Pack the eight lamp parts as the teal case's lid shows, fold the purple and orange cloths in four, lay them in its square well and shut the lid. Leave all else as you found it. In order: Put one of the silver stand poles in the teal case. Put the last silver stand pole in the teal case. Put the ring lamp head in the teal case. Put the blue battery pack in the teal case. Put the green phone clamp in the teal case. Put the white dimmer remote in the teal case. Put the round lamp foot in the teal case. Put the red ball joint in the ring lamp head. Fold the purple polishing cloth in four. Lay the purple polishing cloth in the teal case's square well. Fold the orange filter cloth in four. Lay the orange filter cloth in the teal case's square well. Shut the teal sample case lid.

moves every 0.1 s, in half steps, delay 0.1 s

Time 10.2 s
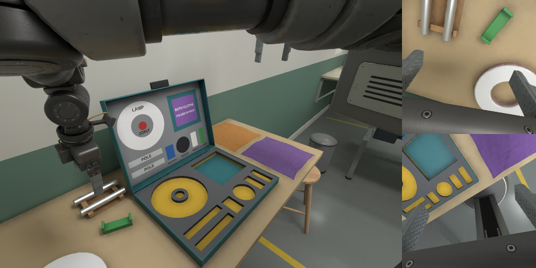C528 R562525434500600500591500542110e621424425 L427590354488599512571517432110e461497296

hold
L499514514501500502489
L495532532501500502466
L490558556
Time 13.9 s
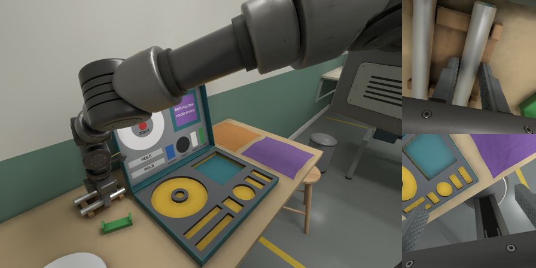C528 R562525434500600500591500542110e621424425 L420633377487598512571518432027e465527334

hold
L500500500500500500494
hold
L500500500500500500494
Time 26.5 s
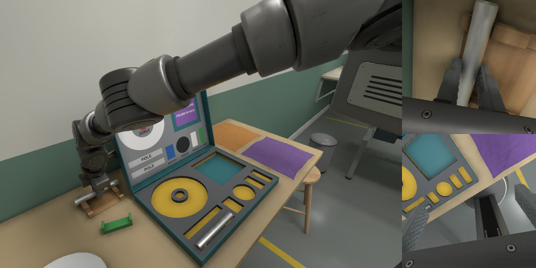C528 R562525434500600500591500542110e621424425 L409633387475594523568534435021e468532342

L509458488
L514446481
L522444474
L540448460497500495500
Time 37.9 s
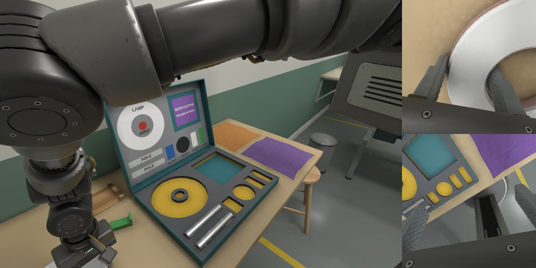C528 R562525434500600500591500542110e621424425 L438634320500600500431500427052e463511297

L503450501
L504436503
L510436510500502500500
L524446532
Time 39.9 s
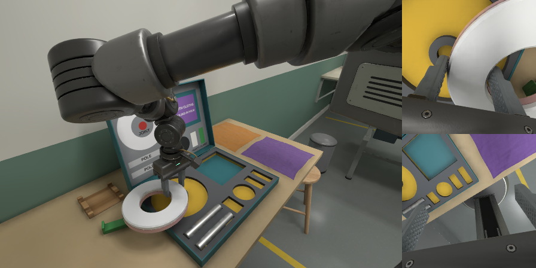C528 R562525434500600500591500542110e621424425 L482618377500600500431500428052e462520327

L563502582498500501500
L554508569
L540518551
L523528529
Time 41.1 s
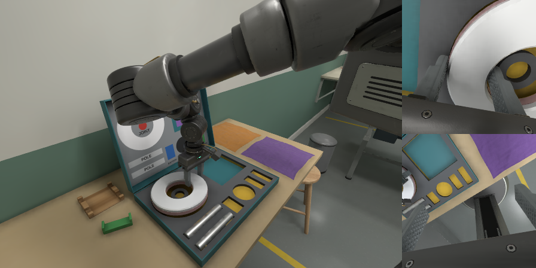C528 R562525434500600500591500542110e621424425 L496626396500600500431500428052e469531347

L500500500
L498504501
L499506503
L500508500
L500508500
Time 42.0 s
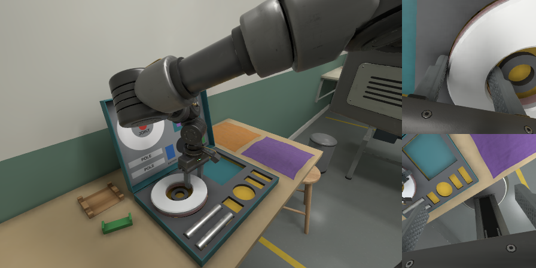C528 R562525434500600500591500542110e621424425 L496629396500600500431500428052e470533348

L500504500
hold
hold
L500502500500500500510
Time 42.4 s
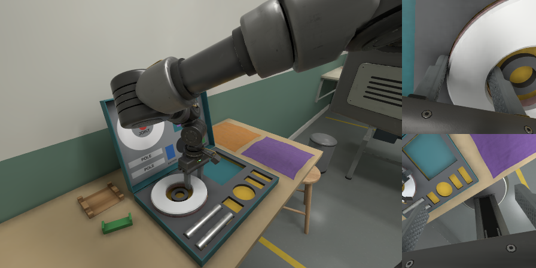C528 R562525434500600500591500542110e621424425 L496630396500600500431500428052e471533348

hold
hold
hold
hold
hold
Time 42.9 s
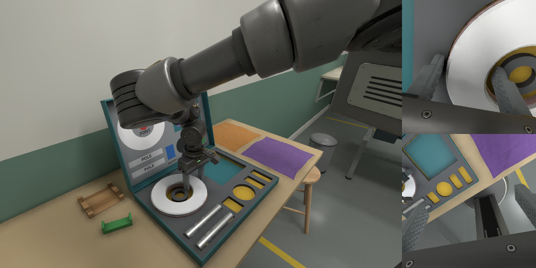C528 R562525434500600500591500542110e621424425 L495630396500600500431500428062e470533348

hold
L503494501
L503484501
L500464500
L497448495500500500503
L492442473500496500500
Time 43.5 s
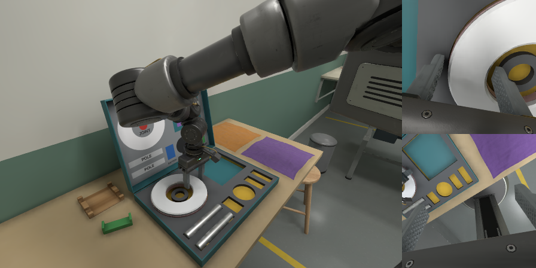C528 R562525434500600500591500542110e621424425 L496627396500600500431500428062e470532348

L487448443499490498500
L478466414499486498500
L473486396500484500503
L471498384500482500500e476466394
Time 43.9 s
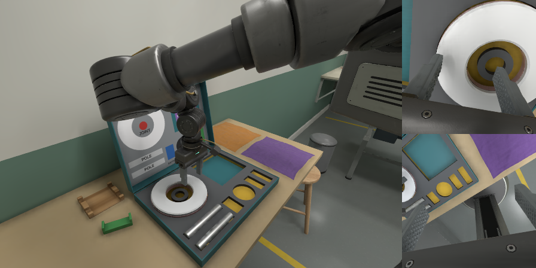C528 R562525434500600500591500542110e621424425 L493618387500600500435500424065e465526339

L470500382500480500500
L471498384499480498500
L472498386500482500504
L472498386500482500500
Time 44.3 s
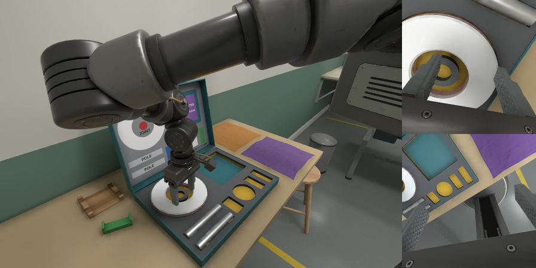C528 R562525434500600500591500542110e621424425 L487617365500600500445500417068e461519318

L471498384500482500500
L469498385499482498500
L470498387500482500503
L469498385500482500500
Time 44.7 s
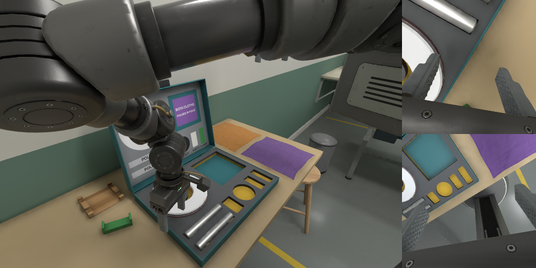C528 R562525434500600500591500542110e621424425 L482617344500600500455500411072e462509299

L471496386500482500500
L471496384500482500500
L471496386500482500503
L469498385500482500500
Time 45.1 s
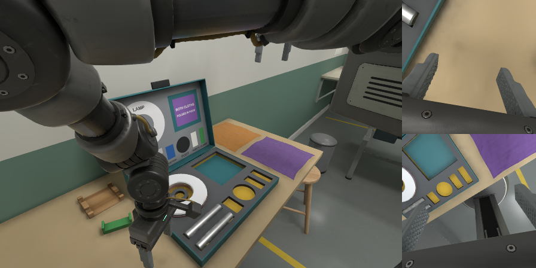C528 R562525434500600500591500542110e621424425 L476617322500600500466500406075e465497286

L469500385500480500500
L470504387500480500500
L474508394500480500500
L479520416
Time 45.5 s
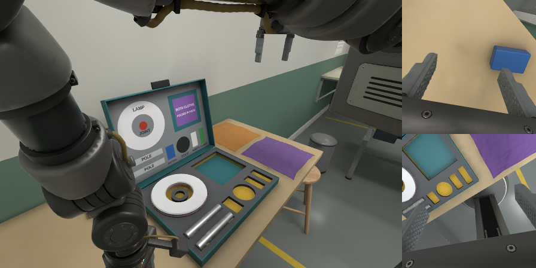C528 R562525434500600500591500542110e621424425 L470617300500600500478500402078e467487280

L483530436500494500503
L490542460
L493544474
L498536488
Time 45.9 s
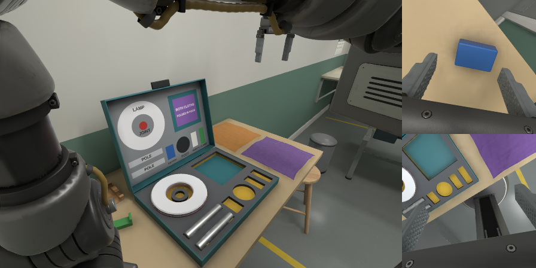C528 R562525434500600500591500542110e621424425 L467622287501600500484500401079e467489280

L498522492
L498510496
hold
hold
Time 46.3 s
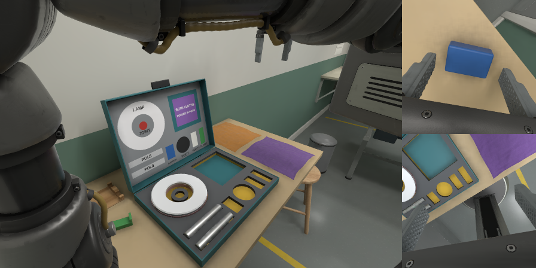C528 R562525434500600500591500542110e621424424 L466627285501600500484500401081e467494281

hold
L501506502
L500514500
L500526500
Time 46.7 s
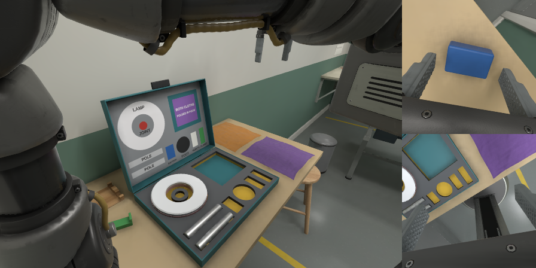C528 R562525434500600500591500542110e621424424 L466628285501600500484500401081e466496282

L500532500
L501532502
L498524501499500503500
L498512501
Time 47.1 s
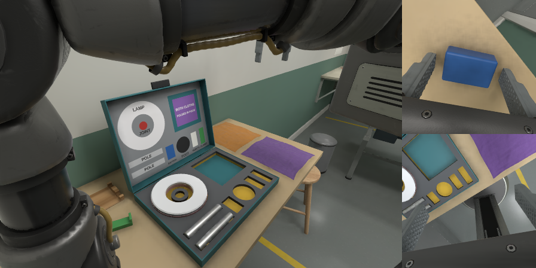C528 R562525434500600500591500542110e621424424 L466634285500600500484500401081e466501284

L500504500
hold
L502500499500500500494
hold
hold
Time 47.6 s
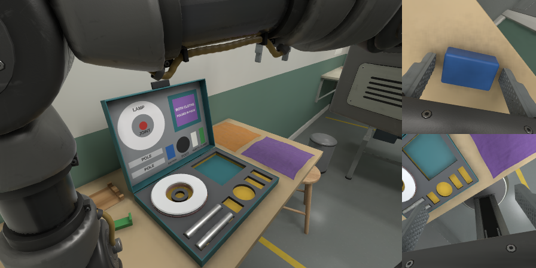C528 R562525434500600500591500542110e621424424 L466635285499600500484500401081e466502284

L500498500500500500494
hold
L501498502500500500494
L501500502
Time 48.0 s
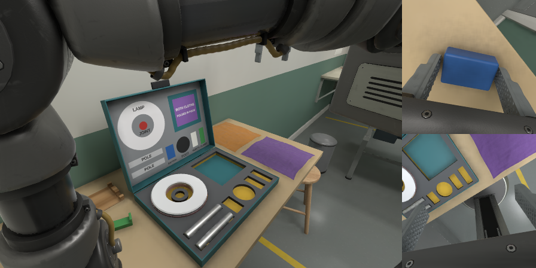C528 R562525434500600500591500542110e621424424 L466634285500600500484500401069e466502284

L500500500500500500494
L500500500
hold
hold
L500500500500500500494
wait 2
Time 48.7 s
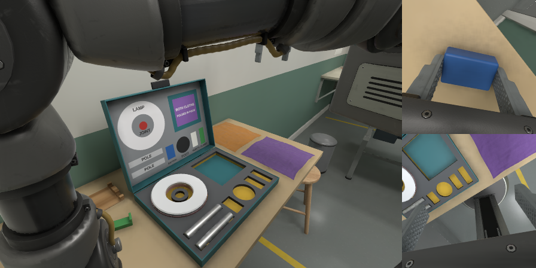C528 R562525434500600500591500542110e621424425 L466634285500600500484500401062e466502284

L500492500
L500480500
L500462500
L501448502
L506438511502498499500
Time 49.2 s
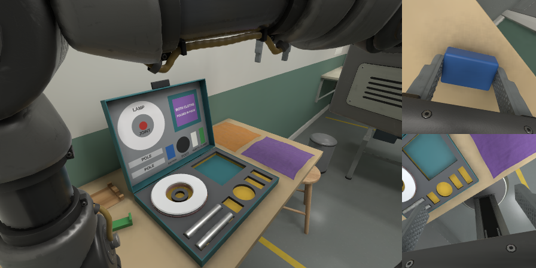C528 R561525434500600500591500542110e621424424 L466631285500600500484500401062e466499283

L513438525502494499500
L529454553501484497500
L542472582499474498500
L553488601500468500500
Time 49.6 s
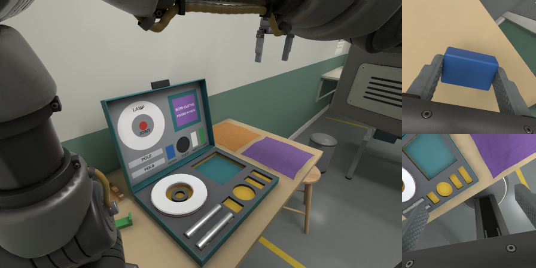C528 R562525434500600500591500542110e621424424 L468621289500600500488500401062e467488280

L556494606500466500500
L557496608500466500500
L556496606500466500500
L558498605500468500500
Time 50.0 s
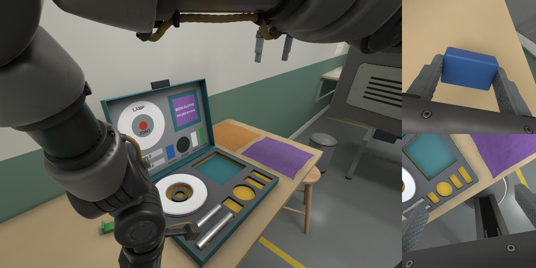C528 R562525434500600500591500542110e621424424 L478619308500600500510500400062e466493282

L559498604500468500500
L562498601500468500500e486568562
L566498599500468500500e485568577
L570500598500468500500
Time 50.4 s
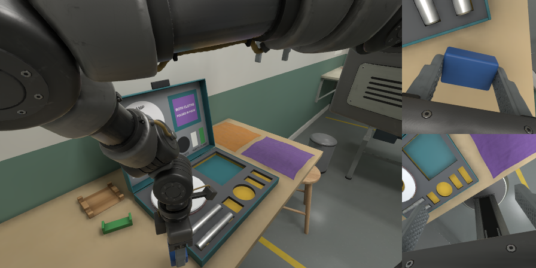C528 R562525434500600500591500542110e621424424 L489619328500600500530500405062e464504291

L574502594500470500500
L580502591500470500500
L582500587500472500500
L583502585500472500500
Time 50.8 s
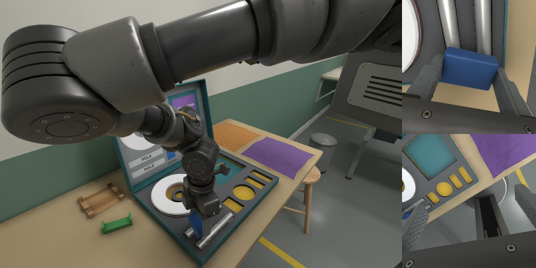C528 R562525434500600500591500542110e621424425 L503619346500600500548500412062e462518309

L584502586500472500500
L586504585499470498500e535544659
L582504583499472498500e539518668
L566510566498476501500e536504645
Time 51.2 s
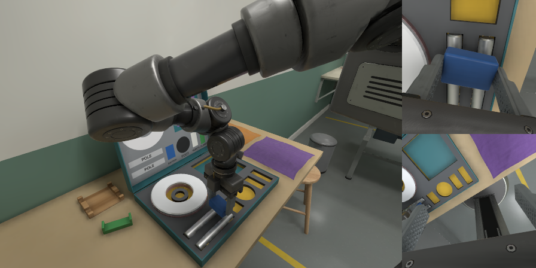C528 R562525434500600500591500542110e621424425 L521619364500600501565500424062e468531343

L546518546498484501500e533504598
L524528523500490500500e520508544
L509532509
L502526499
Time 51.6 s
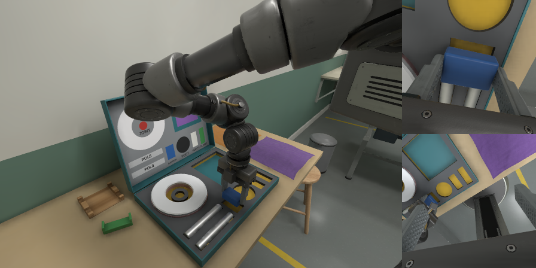C528 R562525434500600500591500542110e621424425 L528623372500600500572500431062e473532356

L502518499
hold
L501502502
hold
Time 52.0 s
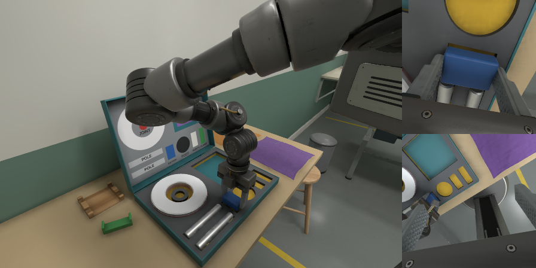C528 R562525434500600500591500542110e621424425 L529627372500600500573500431062e474534355

hold
hold
L501502497
hold
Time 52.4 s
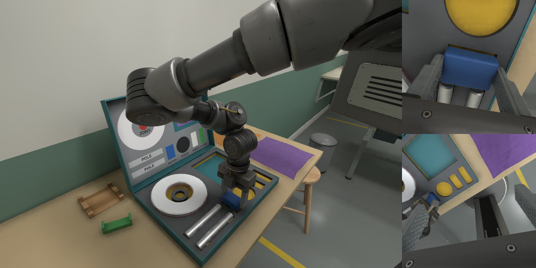C528 R562525434500600500591500542110e621424425 L529627372500600500573500431062e474534355

L502504499
L502506499
L502508499
L502508499
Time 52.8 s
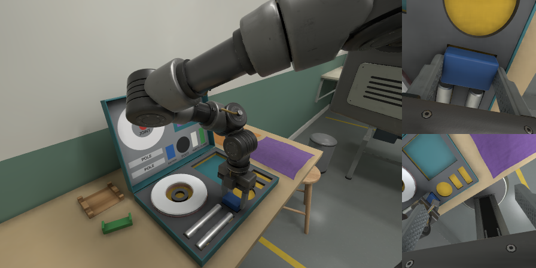C528 R562525434500600500591500542110e621424425 L529628372500600500573500431062e474535354

L500508500
L500508500
L501506502
L501504502
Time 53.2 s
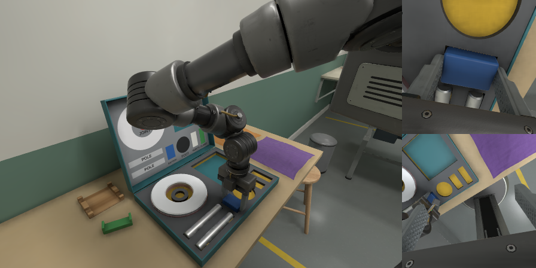C528 R562525434500600500591500542110e621424425 L529629372500600500572500431062e474536354

hold
hold
hold
L499500498500500500511
hold
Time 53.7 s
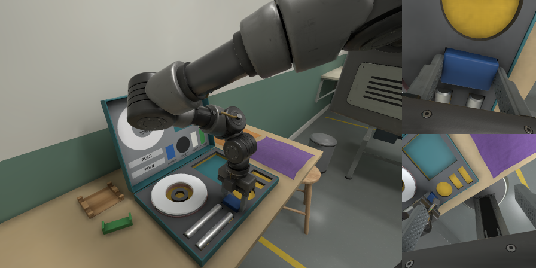C528 R562525434500600500591500542110e621424425 L529630372500600500573500431062e474536354

hold
hold
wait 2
L500488500
L500474500
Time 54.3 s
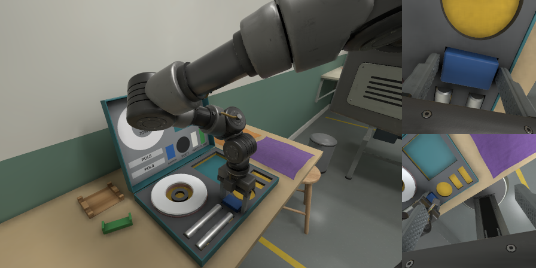C528 R562525434500600500591500542110e621424425 L529630372500600500573500431073e474536353

L496454500
L485442497500498500505
L457448492500486500500
L429466487500470500509
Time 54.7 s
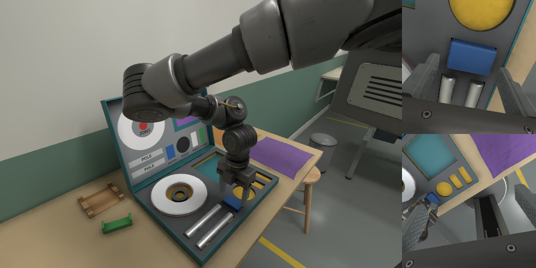C528 R562525434500600500591500542110e621424425 L527621372500600500573500432073e472532354

L405482481498460501500
L394492478500458500503
L390494478500458500500e465448403
L390494478500458500504
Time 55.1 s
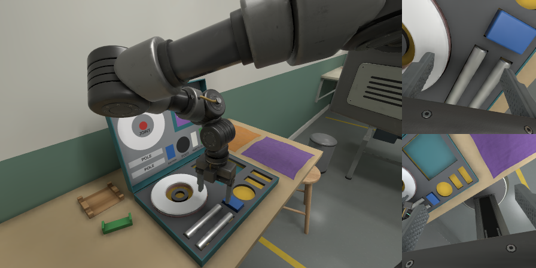C528 R562525434500600500591500542110e621424425 L509618368500600500588500452084e464523340

L389492481500458500500
L389494481500456500503
L391494480500458500500
L390494478501458502504
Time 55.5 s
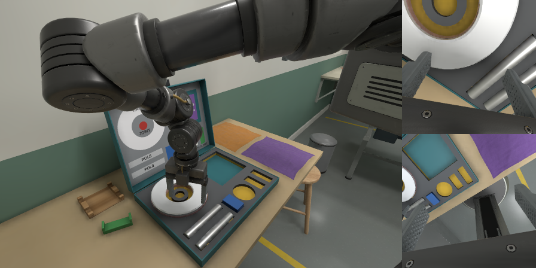C528 R562525434500600500591500542110e621424425 L489617365501600500598499478091e460514323

L390494478501458502500
L391494480501458502503
L391494480500458500500
L391494480500458500504
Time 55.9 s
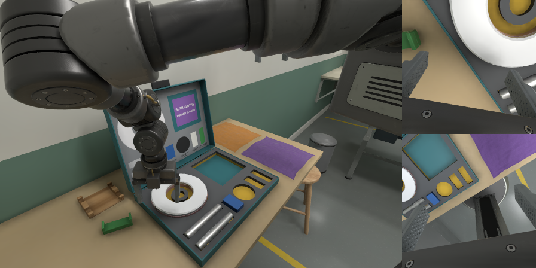C528 R562525434500600500591500542110e621424425 L468616361500600500600500506098e459509313

L393496479500456500500e499486489
L401502481501458502500e498492501
L414510485499466503500
L430520488498476501500
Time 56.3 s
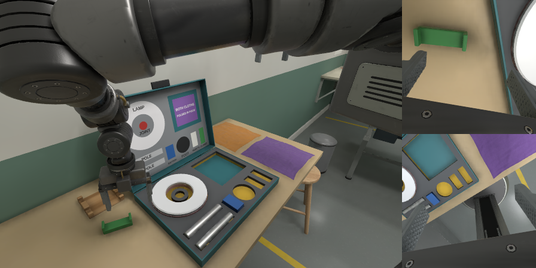C528 R562525434500600500591500542110e621424425 L448615357500600500594500533102e459507310

L452536492500488500500
L469548494
L484546495
L491534500
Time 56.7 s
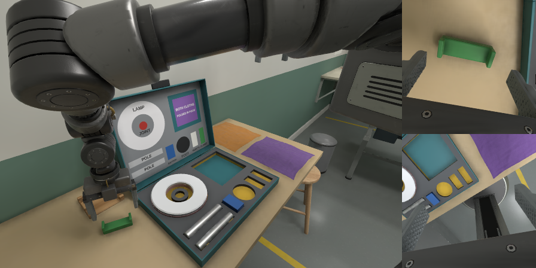C528 R562525434500600500591500542110e621424425 L439623355501600500592499540102e459510314

L496516500
hold
hold
hold
hold
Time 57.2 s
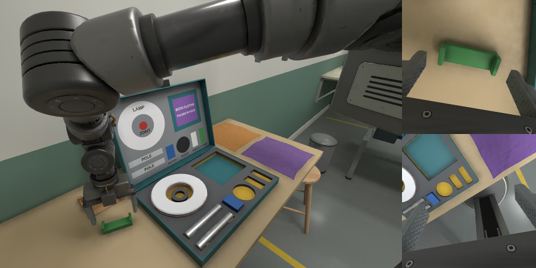C528 R562525434500600500591500542110e621424425 L438626355500600500592500540102e460513316

L500504500
L500508500
L502518499
L502524499
L500530500498498501500
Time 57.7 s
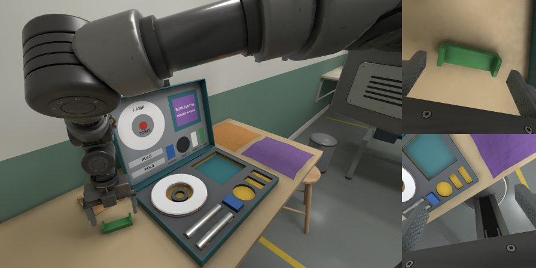C528 R562525434500600500591500542110e621424425 L438627355500600500592500540102e460514317

L500530500
L501524502
L500514500
L500506500
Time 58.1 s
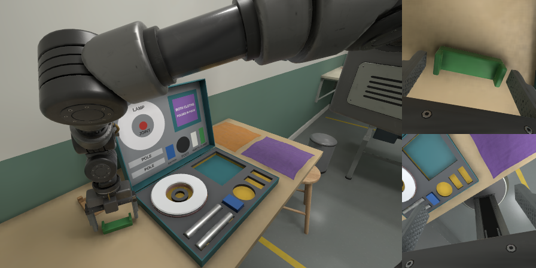C528 R562525434500600500591500542110e621424425 L438633355500600500591500541102e461518320

hold
hold
L502500499500500500495
hold
